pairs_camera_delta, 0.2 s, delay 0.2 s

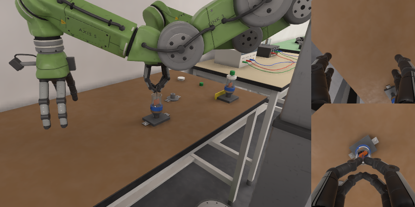R 1 -62 781, -1 90 43, -98 7 -17, 0, tips 18 -8 146, 18 9 147, -18 4 146, -18 -6 146. L -245 13 536, -1 90 43, -18 -43 89, 126, tips 18 74 147, 18 -74 147, -18 -74 147, -18 74 147. Base. Camera 412, 1 -90 -43

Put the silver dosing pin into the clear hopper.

R: position x=+0 y=+4 z=+3 rotation rx=+0.0 ry=-0.1 rz=+0.1 grip=-1 thumb thumb_x=+0 thumb_y=+13 thumb_z=-7 index index_x=+0 index_y=-21 index_z=-10 middle middle_x=+0 middle_y=-17 middle_z=-10 ring ring_x=+0 ring_y=+17 ring_z=-9 | L: position x=+0 y=+0 z=+0 | base forward=+0 left=+0 turn_left=+0.0
